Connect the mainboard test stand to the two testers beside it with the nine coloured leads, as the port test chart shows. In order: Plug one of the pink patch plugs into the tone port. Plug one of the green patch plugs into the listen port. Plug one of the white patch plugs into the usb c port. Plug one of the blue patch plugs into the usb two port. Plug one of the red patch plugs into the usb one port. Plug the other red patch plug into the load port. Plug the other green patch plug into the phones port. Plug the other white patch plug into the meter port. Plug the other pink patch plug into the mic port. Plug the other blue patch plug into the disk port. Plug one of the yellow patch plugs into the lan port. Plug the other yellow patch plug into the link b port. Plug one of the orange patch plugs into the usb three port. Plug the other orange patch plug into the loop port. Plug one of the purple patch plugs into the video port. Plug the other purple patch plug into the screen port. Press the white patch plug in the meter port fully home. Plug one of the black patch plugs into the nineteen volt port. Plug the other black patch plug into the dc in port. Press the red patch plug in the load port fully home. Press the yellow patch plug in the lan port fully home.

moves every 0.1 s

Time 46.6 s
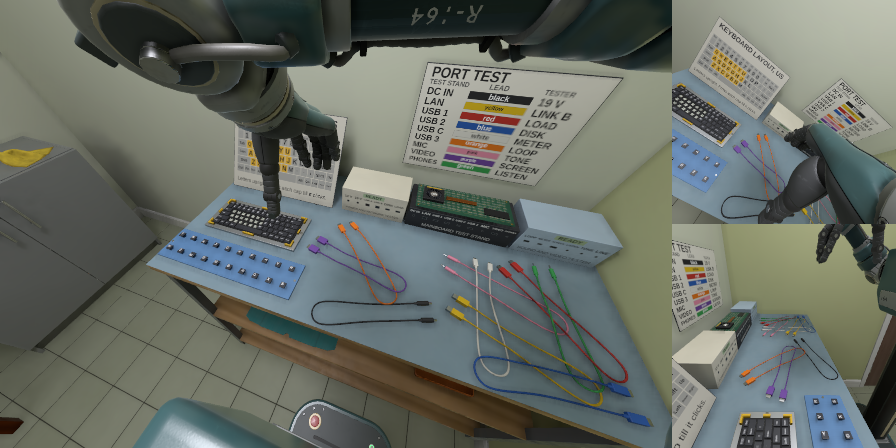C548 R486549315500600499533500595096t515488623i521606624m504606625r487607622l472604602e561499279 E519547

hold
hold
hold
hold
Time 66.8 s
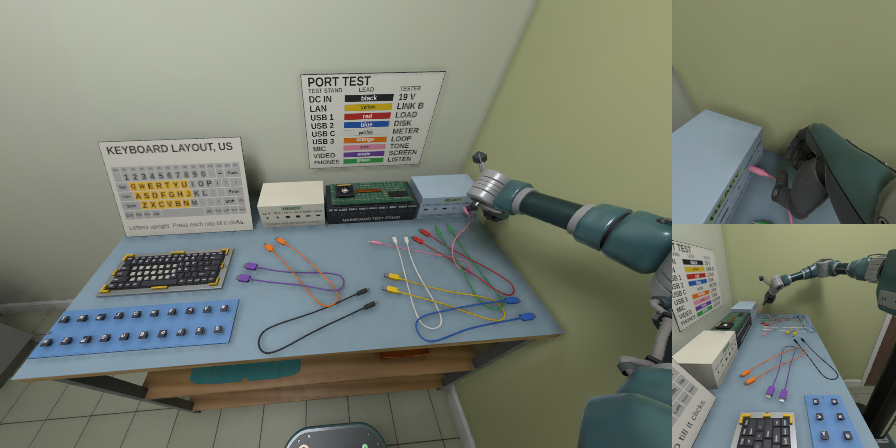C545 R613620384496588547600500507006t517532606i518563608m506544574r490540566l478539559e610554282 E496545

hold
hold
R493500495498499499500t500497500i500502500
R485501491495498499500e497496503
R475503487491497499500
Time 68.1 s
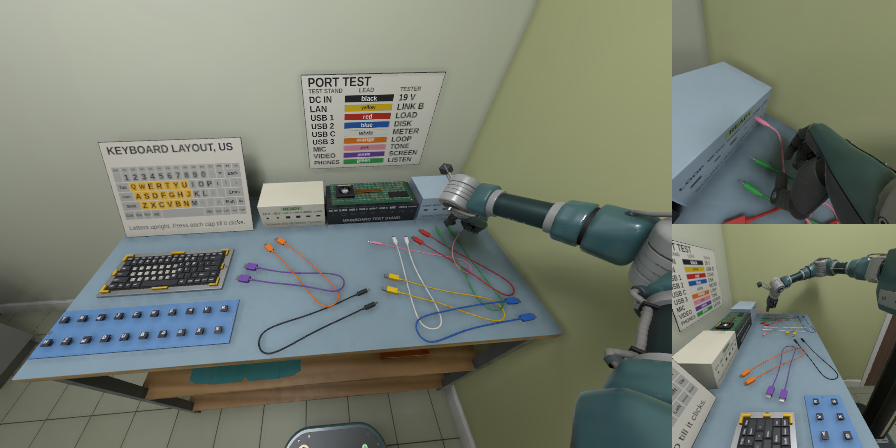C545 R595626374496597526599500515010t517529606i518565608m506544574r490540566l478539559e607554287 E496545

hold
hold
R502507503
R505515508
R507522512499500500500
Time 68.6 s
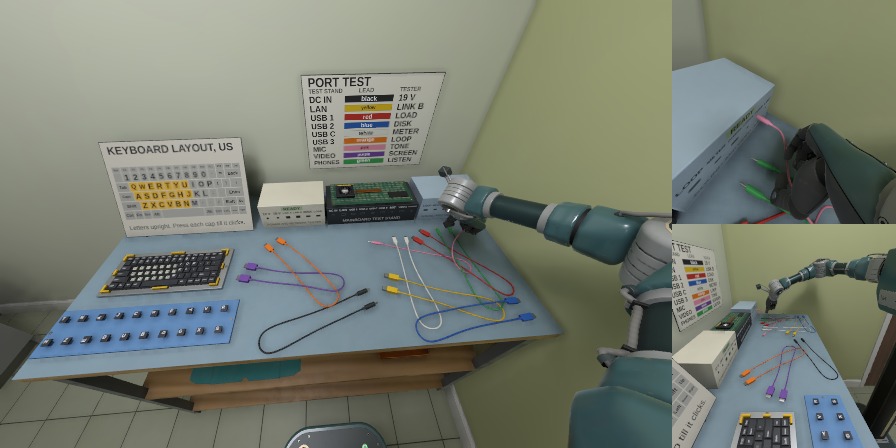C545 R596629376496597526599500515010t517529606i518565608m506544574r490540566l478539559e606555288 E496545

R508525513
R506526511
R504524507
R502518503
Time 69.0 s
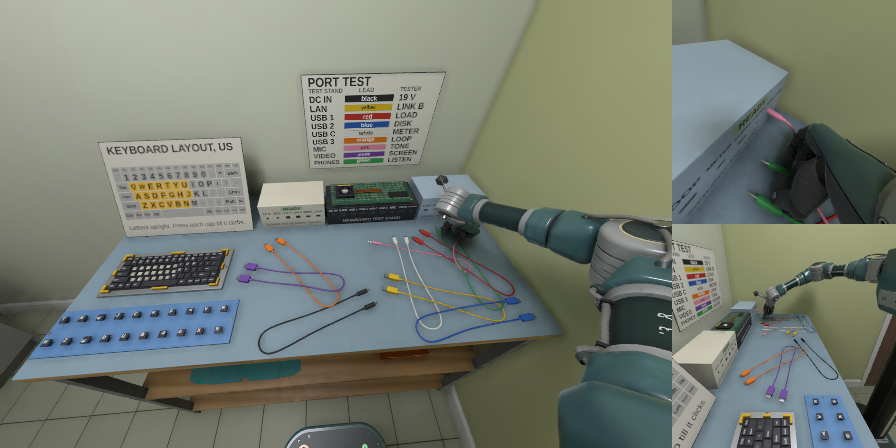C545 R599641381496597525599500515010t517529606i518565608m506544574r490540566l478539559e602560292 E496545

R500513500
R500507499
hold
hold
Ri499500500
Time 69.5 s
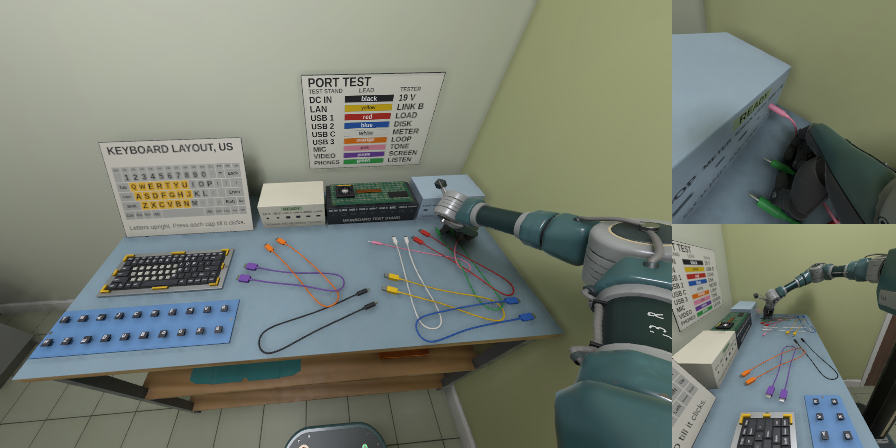C545 R600643381496597525599500515010t517529606i518565608m506544574r490540566l478539559e601561294 E496545

hold
R497500498
R496499498t500500501
hold
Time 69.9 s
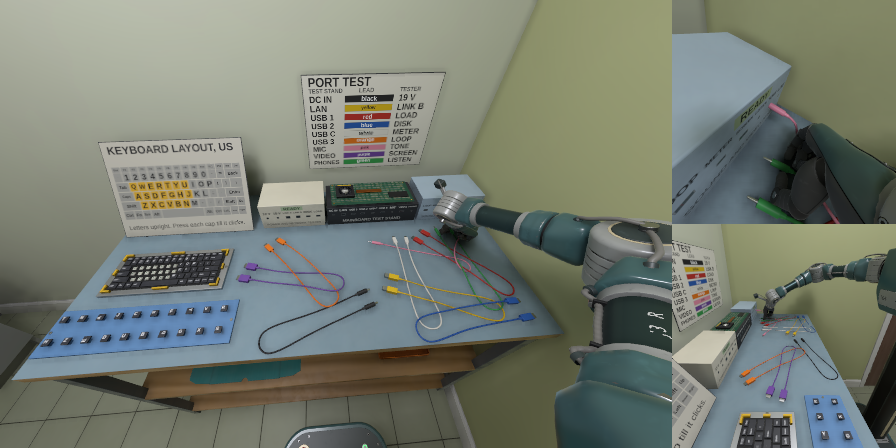C545 R599643381496597525599500515010t517529606i518565608m506544574r490540566l478539559e601561293 E496545

hold
Rt500499501
hold
hold
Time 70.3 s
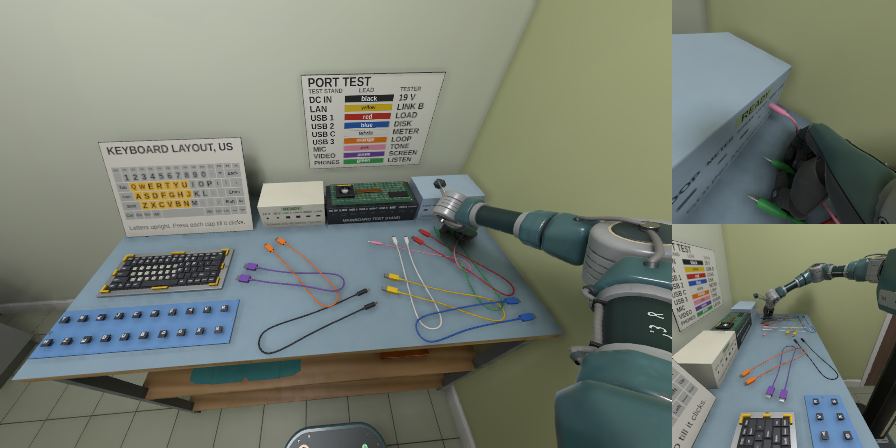C545 R599643381496597525599500515009t517530607i517565608m506544574r490540566l478539559e601561293 E496545

Rt500498500
hold
Rt500502500i500497500
Rt500504500i500495500
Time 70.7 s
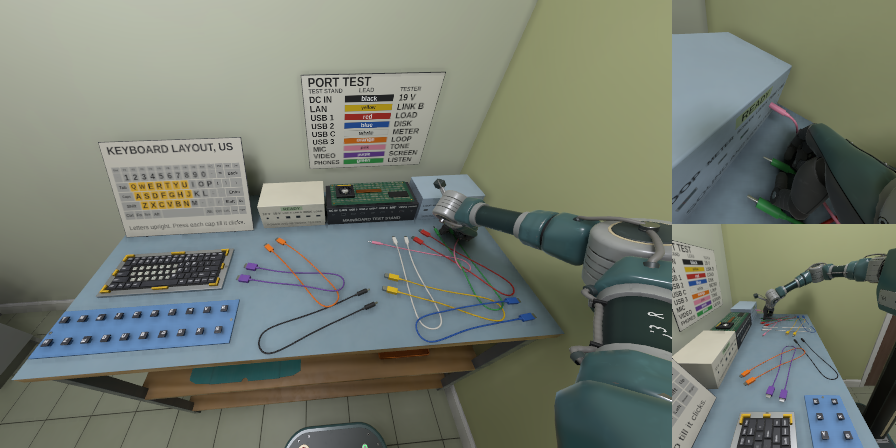C545 R599643381496597525599500515010t517529606i518564608m506544574r490540566l478539559e601561293 E496545

Ri501495500
Rt500503500i501495500
Rt500502500i501495500
Rt500502500i500495500
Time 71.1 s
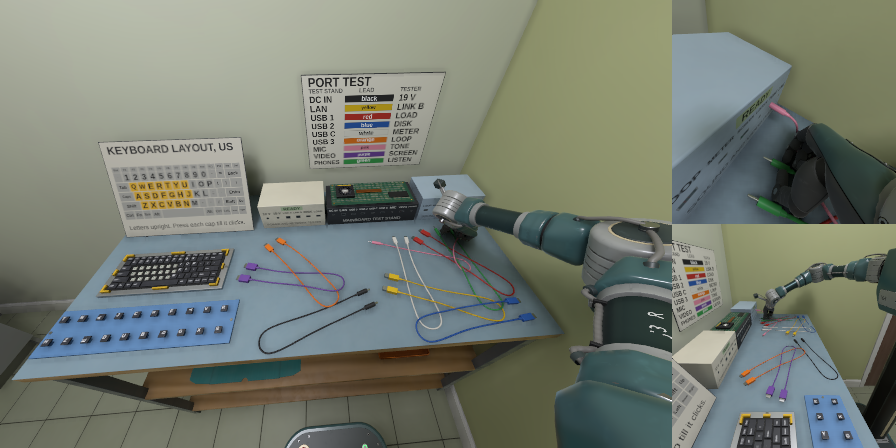C545 R599643381496597525599500515003t518533607i519559608m506544574r490540566l478539559e601561293 E496545

Rt500503500i500495500
Rt500500499i500499500
Rt501506497i502493496m500500498r500500499l501500499
Rt502513492i503486491m500500497r500500497l501500497
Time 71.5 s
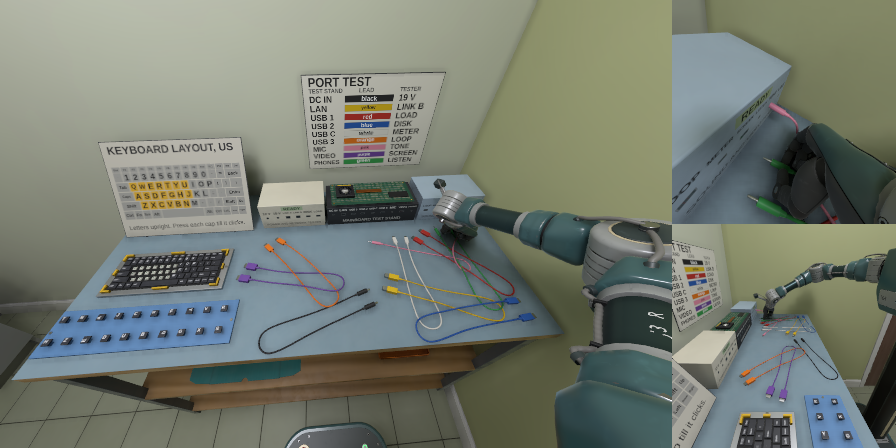C545 R599643381496597525599500515000t518534606i519556608m506544574r490540566l478539559e601561293 E496545

Rt502518490i503483488m500500497
Ri503483489m500500497r500500497l501500497
Rt501514493i502487492m500500497r500500497
Rt501509496i502490495m500500497l500500498
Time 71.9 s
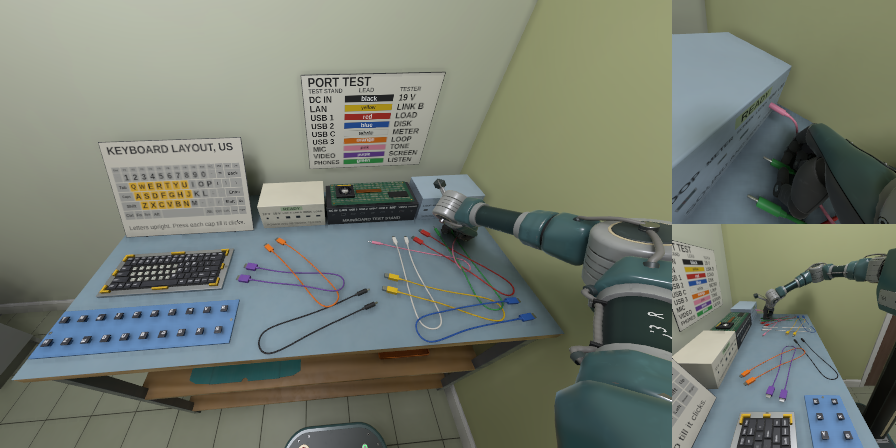C545 R599643381496597525599500515000t518536606i519554608m506544570r490540562l479539556e601561293 E496545

Rt501508496i501491495m500500497r500500497l500500498
Rt501509495m500500497l500500498
R499499499t501511494i502489493m500500497r500501497l500501498
R499493499t502513493i503487492m500500497l500501498
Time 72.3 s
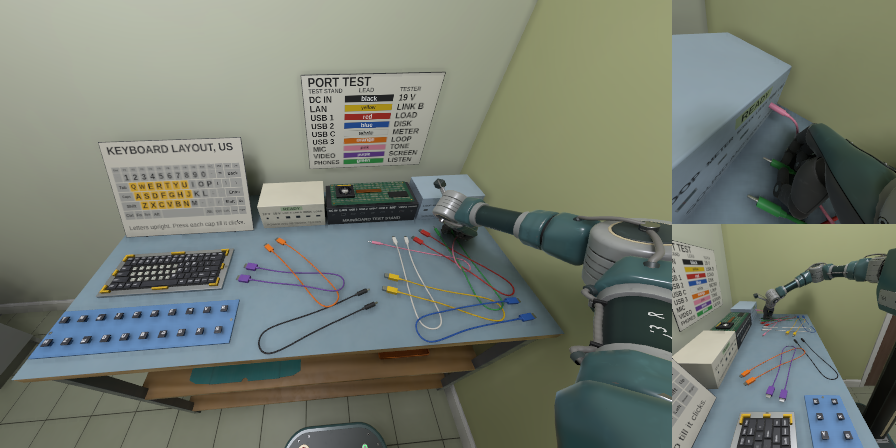C545 R599643381496597525599500515000t517536606i519554608m506544566r490540559l479540553e601561293 E496545

R499484499t501512494m500500497r500501498e502492499
R499471499t501508496i501491495m500501498r500501498l500501499e505485495
R501462496t501509496l500501499
R506460484500502500500r499501499l500501499
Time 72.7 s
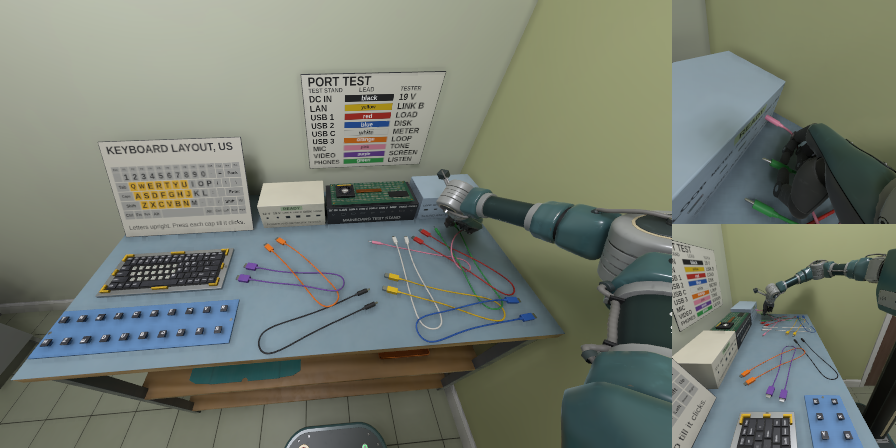C545 R599633380496597525599500515000t517536606i521554608m507545563r490541556l478541551e603556291 E496545

R511468471500503500500r499502500
R515484467500504500500t501511494i499489493
R516500473500504500500t502513493i500488492r500501500
R509510492500503500500t502514492i500486491
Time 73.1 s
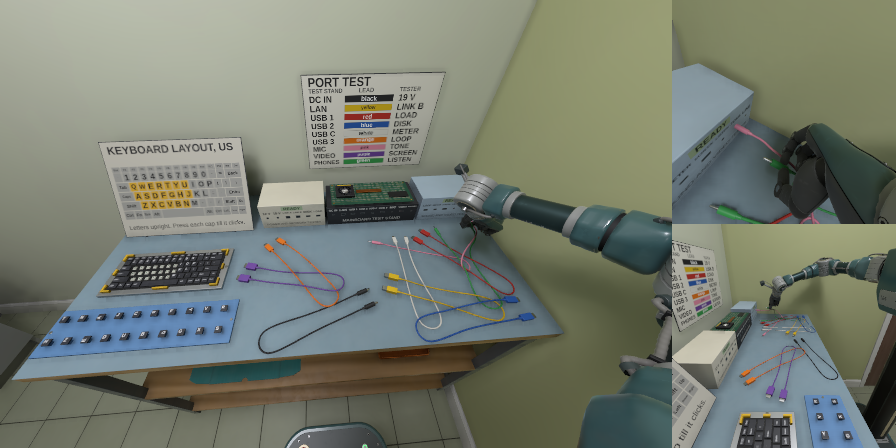C545 R605626370498597526600500509000t516536607i520554609m506545563r490543556l478542551e611553282 E496545

R501513508t502510494i501489493m500500499r500501499
R497508511t502509495i502490493
Ri501491494
hold
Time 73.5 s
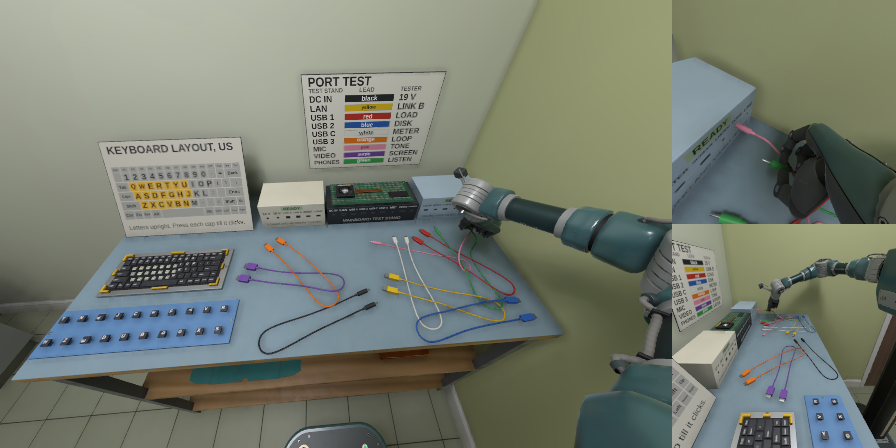C545 R605629372498597525600500508000t517536607i522553609m507545562r490544556l478542551e609555284 E496545

hold
hold
R499500500
hold
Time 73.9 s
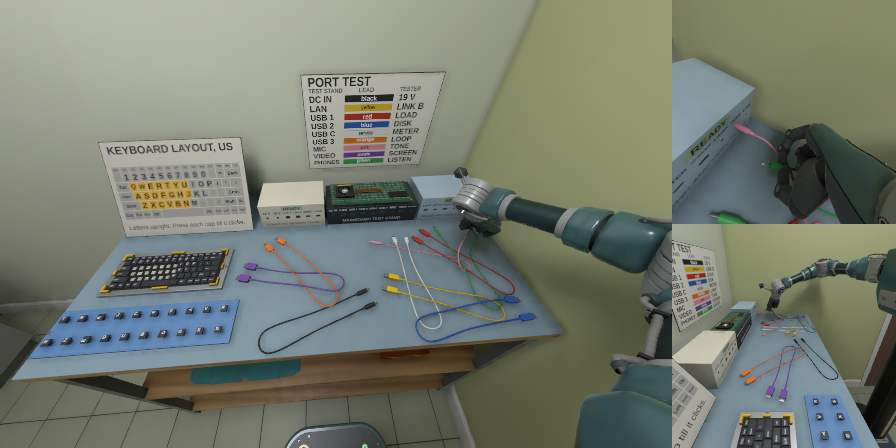C545 R605629372498597526600500508000t516536607i524552608m507545562r490544556l478542551e609555284 E496545

hold
hold
hold
hold
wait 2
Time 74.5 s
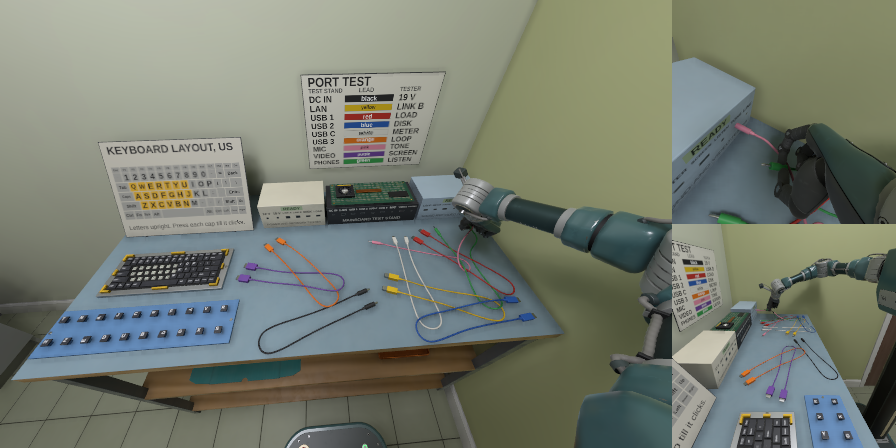C545 R605629372498597526600500508000t516536607i524552608m507545562r490544556l478542551e609555284 E496545

hold
Rt503510495m500500501
hold
hold
R494504505500501500500
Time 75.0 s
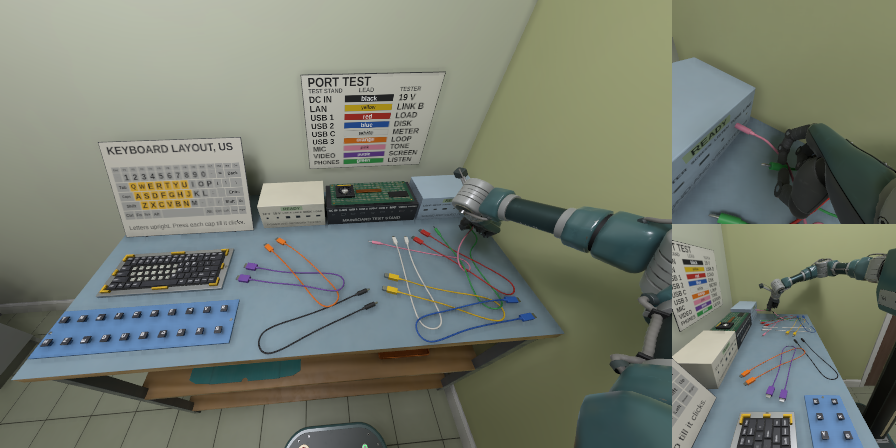C545 R605629372498597526600500508000t516536607i524552608m506545563r490544556l478542551e609555284 E496545

R489511512
R485517518500501500500
R486520518t504510494
R489520514500501500500
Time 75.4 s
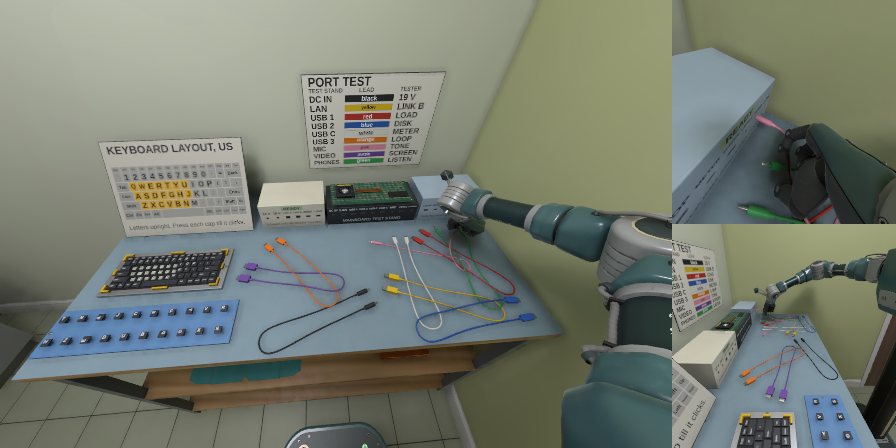C545 R601636379498597525600500507000t516536607i524552608m506545563r490544556l478542551e603558292 E496545

R493519508
R497515503t502510495
R499510500
hold
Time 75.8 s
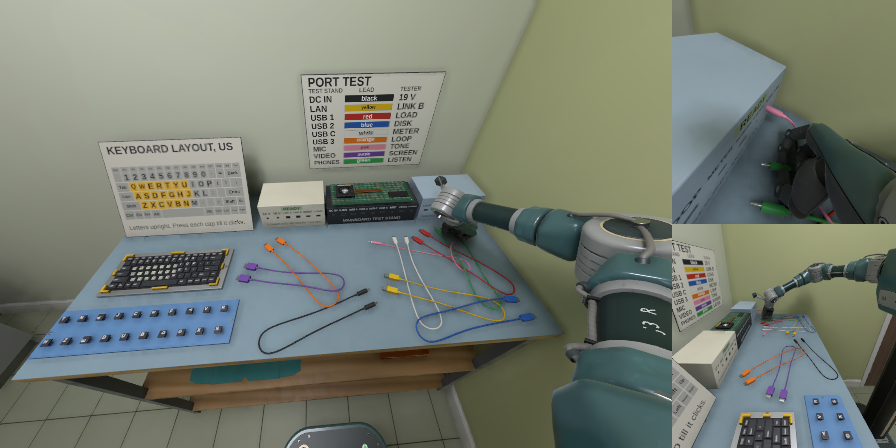C545 R599643381498597525600500507000t516536607i524552608m506545563r490544556l478542551e599561295 E496545

R499501498
Rt503512493i497491494
Rt503514492i497489493r500499500
Rt503515491i499486491
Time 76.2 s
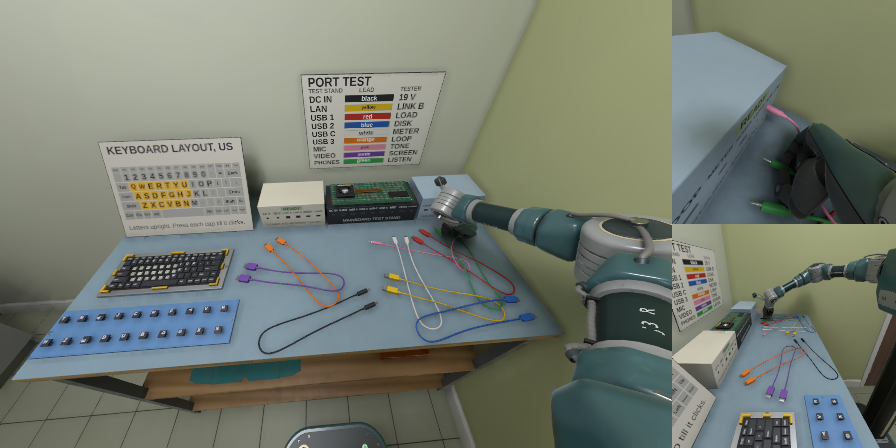C545 R599643381498597525600500507000t517536607i519554609m507545563r490543556l478542551e599561295 E496545

Rt503517490i504484488
Rt503519489i504482487
hold
Rt502512493i502490492m500499503r500499502l501499503
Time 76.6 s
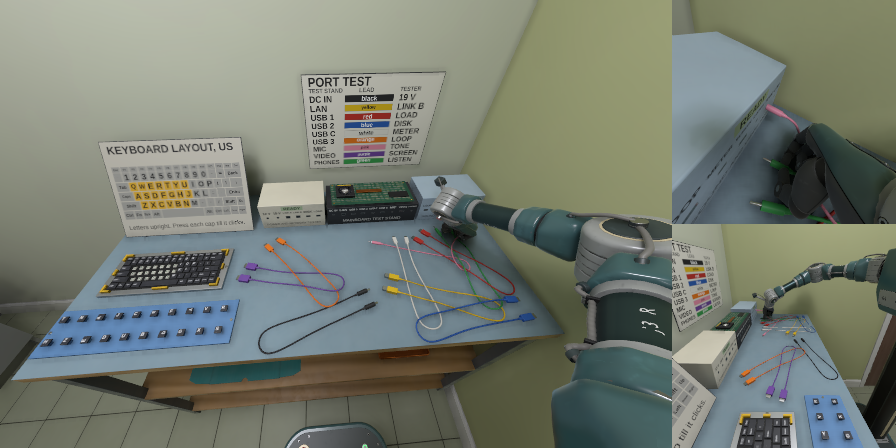C545 R599643381498597525600500507000t517536607i519554609m507545563r490543556l478542551e599561295 E496545

Rt502501499i500503497m500499504r500498507
Rt501493501i499510499m500500508r500498505l500499505
Rt500492502i498511500m500500506l500499504
Rt500492501i498510500m500500507r500500502
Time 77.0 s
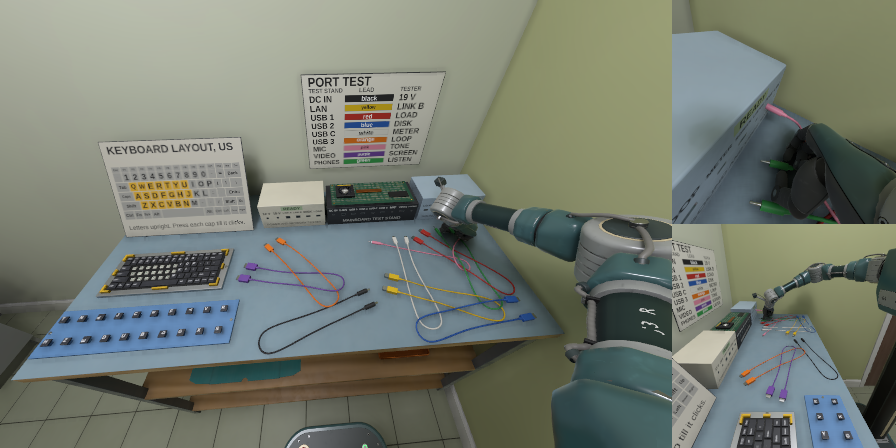C545 R599643381498597525600500507007t518531607i519562608m507544571r490540561l478540556e599561295 E496545

Rt500497500i498506500r500500502l500500502
Rt500499499r500500502l500500502
Rt500501499r500500503
Ri499500500r500500503
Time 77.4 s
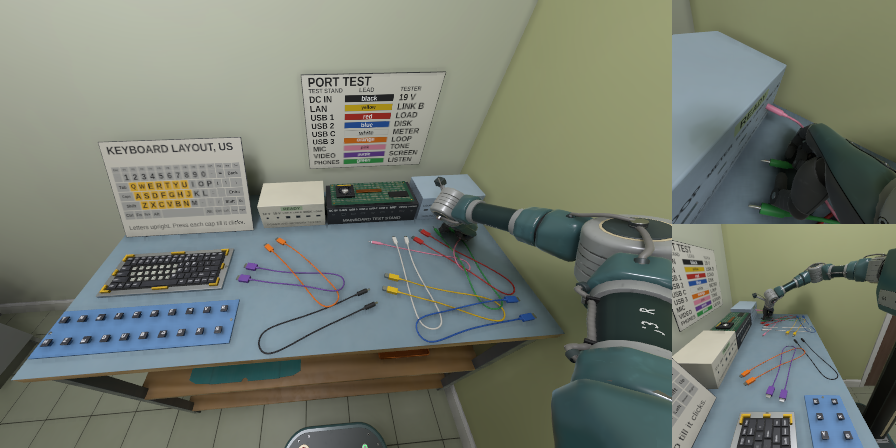C545 R599643381498597525600500507012t518529606i517568608m507544575r490540565l478540558e599561295 E496545

Rl501500501
Ri500499500
Ri500498500
R499500499l500499501
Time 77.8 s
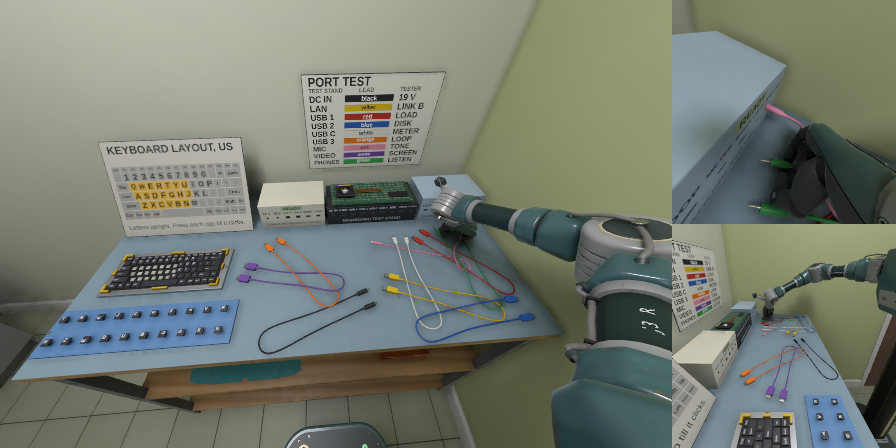C545 R599643381498597525600500507011t518529606i517567608m507544575r490540566l479540559e599561295 E496545

R499501499i500498500
hold
R499500499
hold
Ri500499500
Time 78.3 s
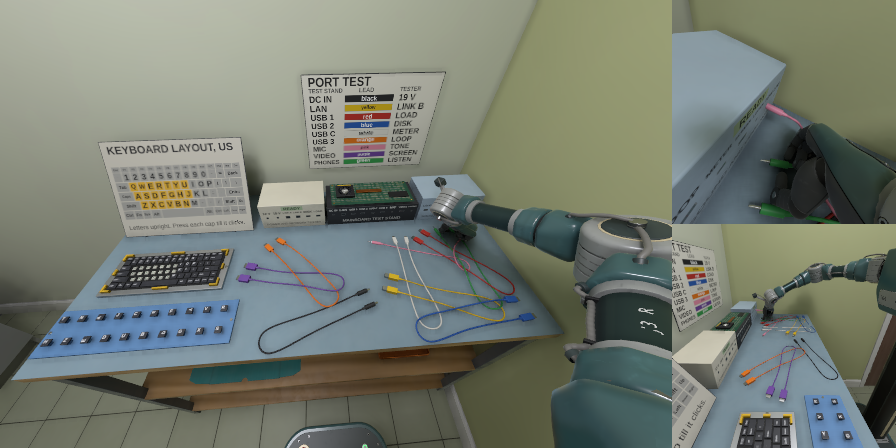C545 R599643381498597525600500506010t518529606i517565608m507544575r490540566l479539560e599561295 E496545

hold
hold
hold
R499500499500499500500i500499500
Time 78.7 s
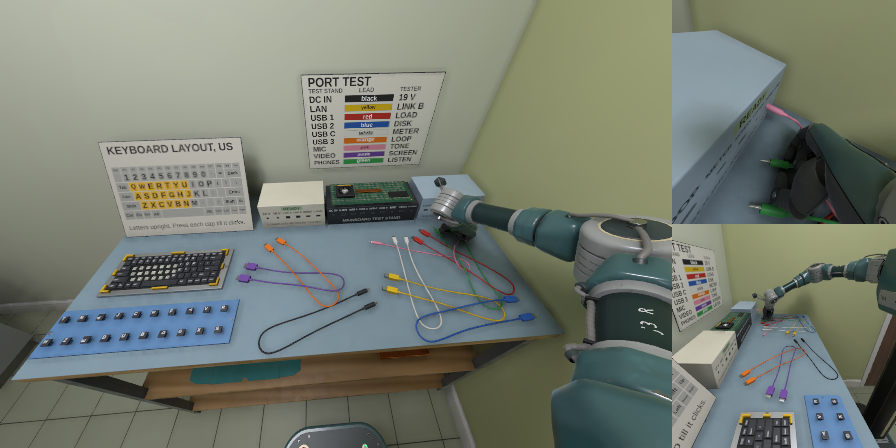C545 R599643381498597525600500506010t518529606i517565608m507544575r490540566l479539560e599562295 E496545

R499500499500498500500
R499500500500497500500
R499500500501496500500
R499500500501496500500i500499501
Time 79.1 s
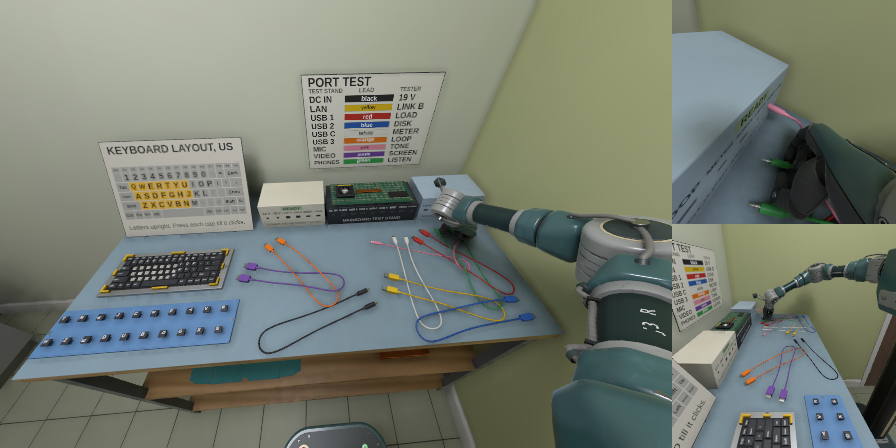C545 R599643381497597525599500510010t518530606i518564607m507544575r490540566l479539560e600561295 E496545

R500500499500496500500t500499501
R500500499500497500500t499499501
R499500500500497500500
R499500500500496500500
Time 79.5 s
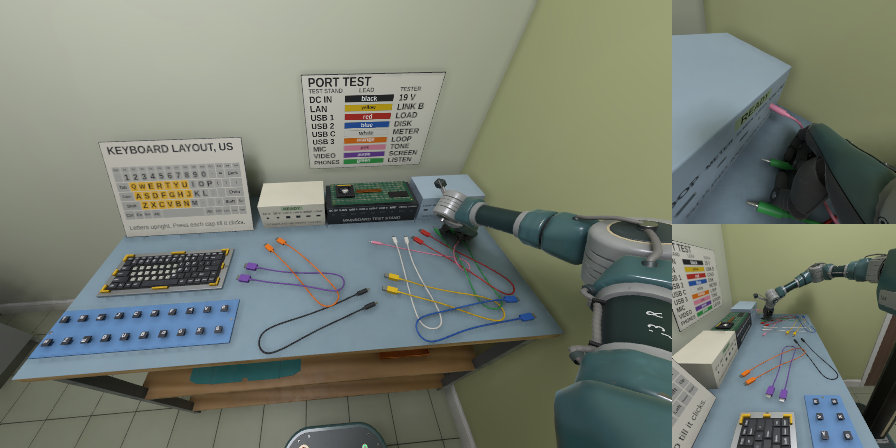C545 R599643381496597525599500514009t518529606i518563608m507544575r490540566l479539560e601561294 E496545

R499500500500496500500
R499500499500497500500i499501500
R499500499500497500500
R500500499500496500500
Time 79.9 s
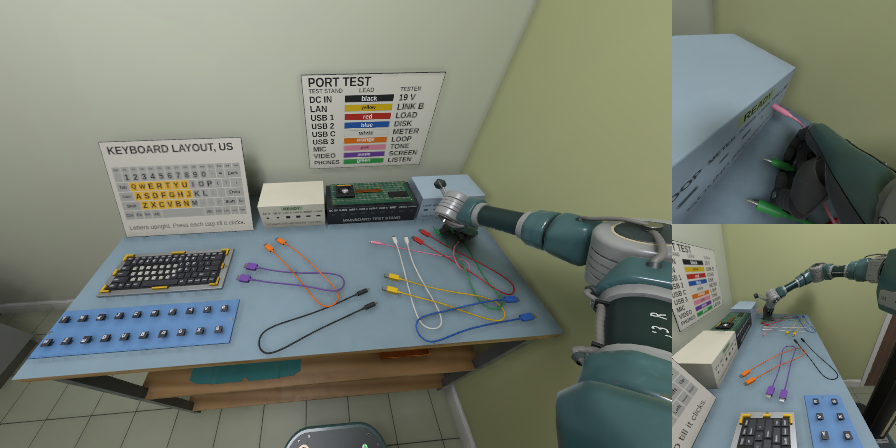C545 R599643381495597525598500519009t518529606i518564608m507544575r490540566l479539560e601561293 E496545

R500500499500496500500
R500500499501496500500i499501500
R500500499501496500500
R500500499500497500500
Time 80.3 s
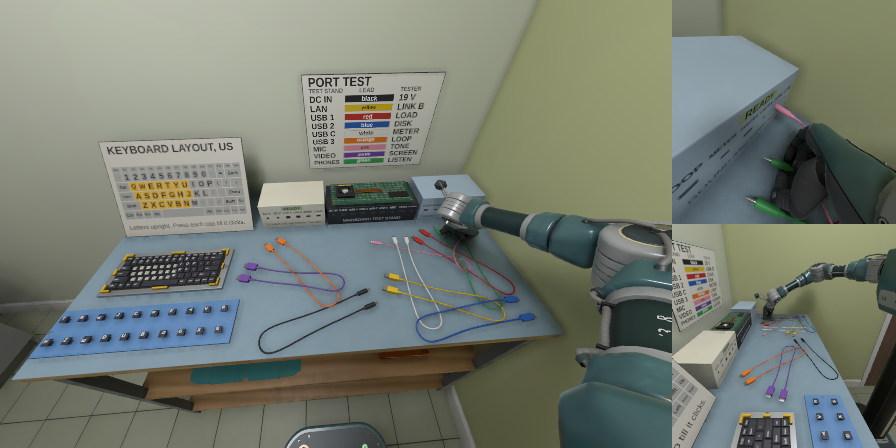C545 R599643382494597525597500524010t518529606i518564608m507544575r490540566l479539560e603561292 E496545

R500500499500497499500
R500500500500497499500
R500500499500496500500
R500500499500496500500i500499500
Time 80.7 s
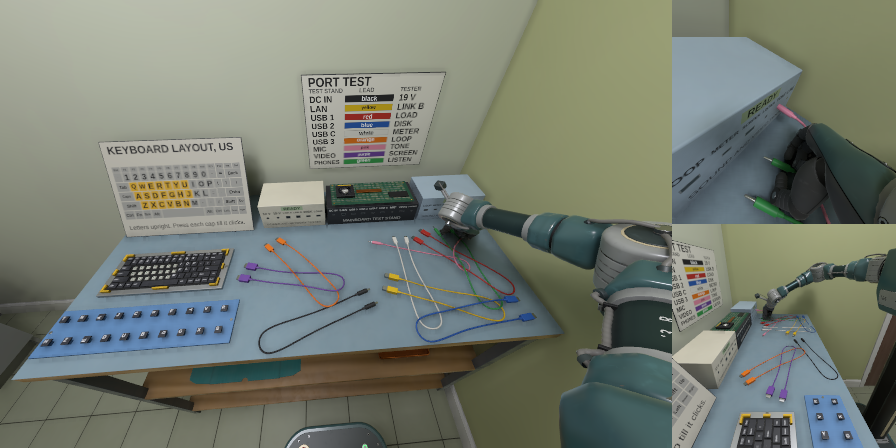C545 R599643382493597524596500529010t518529606i517565608m507544575r490540566l479539560e603561291 E496545

R500500499500497500500i500499500
hold
Rt499500500
hold
Ri500501500r500500499
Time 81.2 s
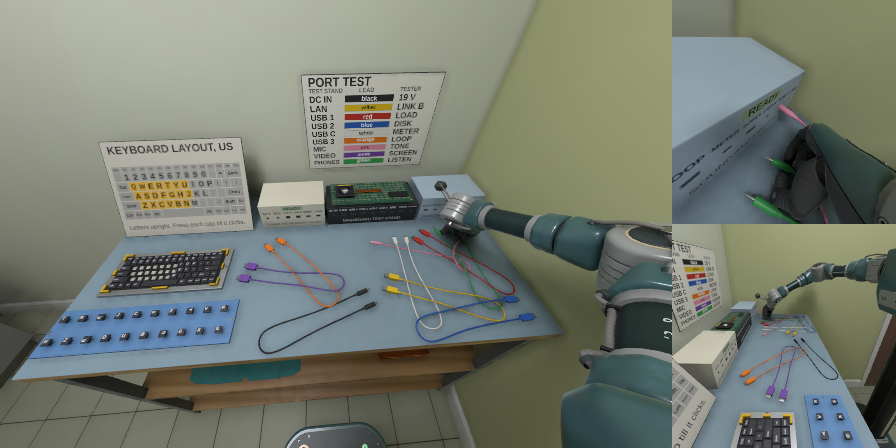C545 R599643382492597524595500531010t518529606i518564608m507544575r490540566l479539560e604561291 E496545

hold
Rt499503500i500497500
Rt500505500i501495500
hold
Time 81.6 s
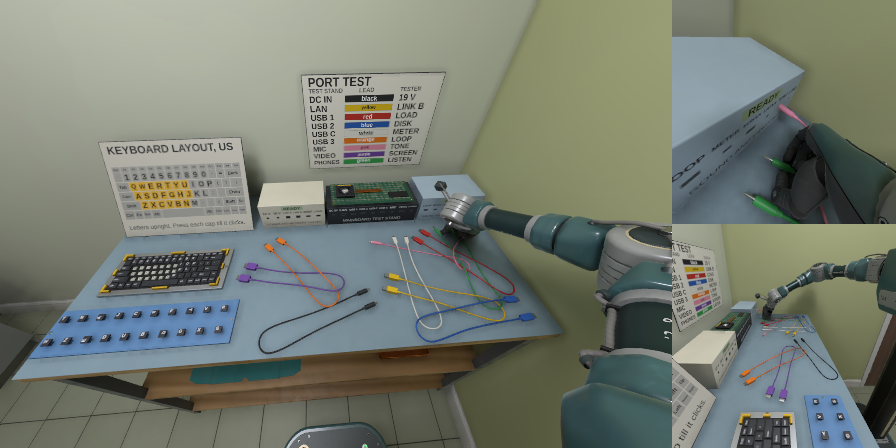C545 R599643382492597524595500531007t517531606i518562608m507544575r490540566l479539560e604561291 E496545

Ri500495500
Rt500502500i500495500r500500501
Rt500502500i500495500
Rt500503500i501495500
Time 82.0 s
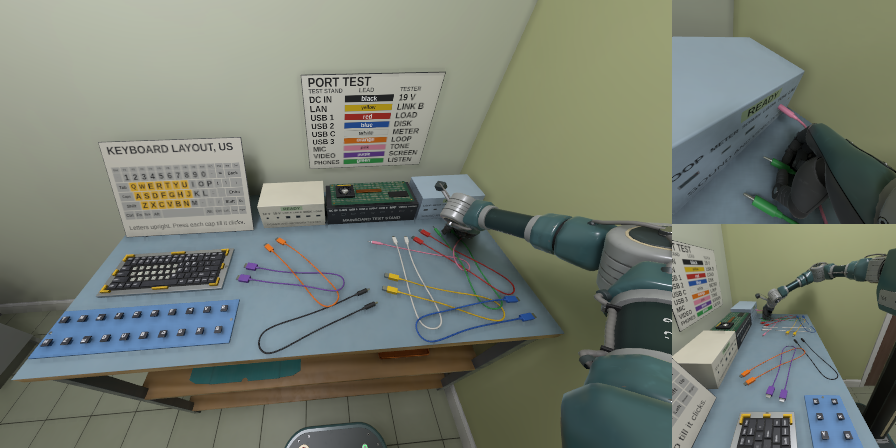C545 R599643382492597524595500531001t518534606i519556608m507544575r490540566l479539560e604561291 E496545

Rt500504500i500499500
Rt500503498i501496498m500500499r500500499l500500499
Rt501510494i502489493m500500497r500500497l501500498
Rt502516490i504484489l501500497
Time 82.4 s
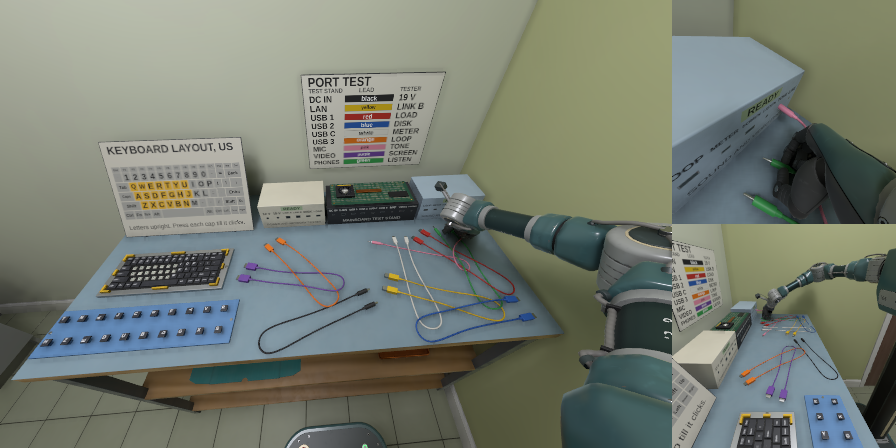C545 R599643382492597524595500531000t518536606i520554607m507544573r490540564l479539559e604561291 E496545

R499499499t502518490i503483489m500500497r500500497
Rm500500497r500500497l501500497
Rt502514493i503487492m500500497r500500497
Rt501511494i502489493m500500497r500500497l501500498
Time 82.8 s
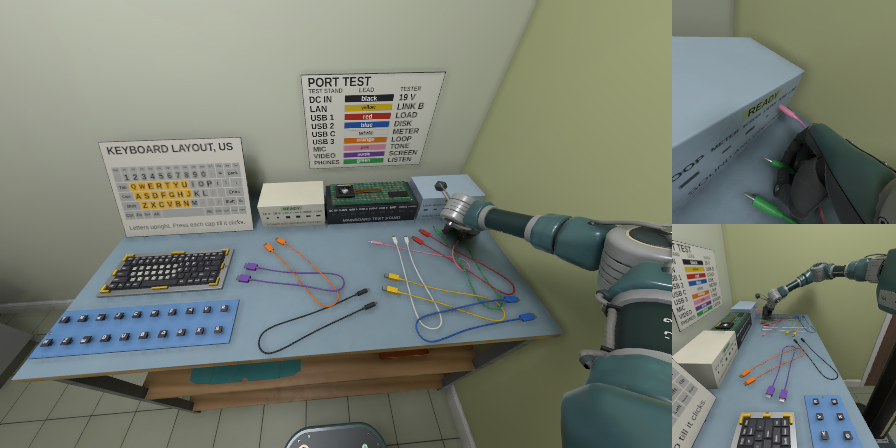C545 R599643382492597524595500531000t517536606i519554608m507544569r490540561l480539555e604561291 E496545

Rt502513493i503487492m500500497r500500497l500500498
Rt501512494i502488493m500500497l500500498
Rt502513493i502487492m500500497r500501497l500501498
R500499499t501511494i502489493m500500497
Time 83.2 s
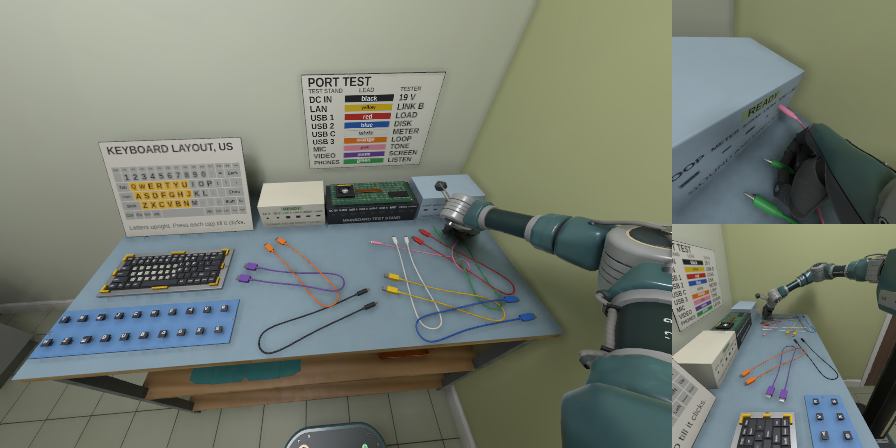C545 R599643382492597524595500531000t517536606i519554608m507544565r491540558l479540553e604561291 E496545

R500495499t502513493i503487492m500500497l500501499e500496500
R500489499500501500500i502488492m500501498r499501499l500501499e500495501
R502485499500505500500t501509496i501491495e499495502
R506483499500510500500i502491495r499501499l500501499e497495504
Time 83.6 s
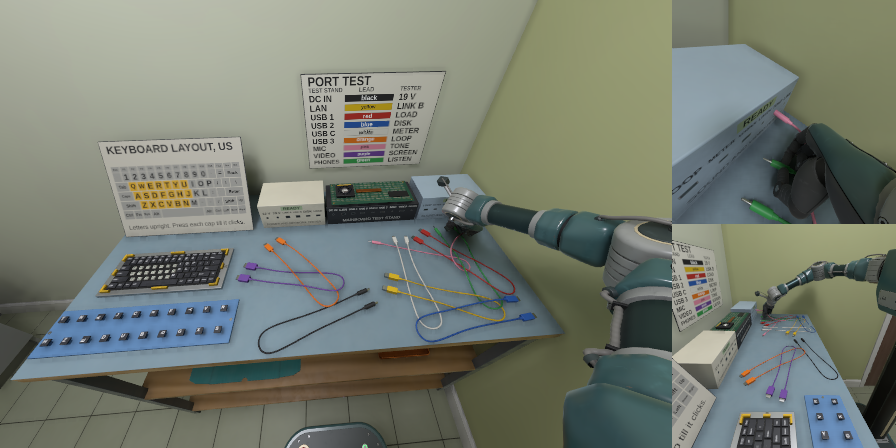C545 R600639382493597524596500527000t517536606i519554608m507545563r490541556l479541551e604558290 E496545

R509483499500514500500r500502499l500501499
R510483499500515500500
R507484501500511500500
R504486503500507500500
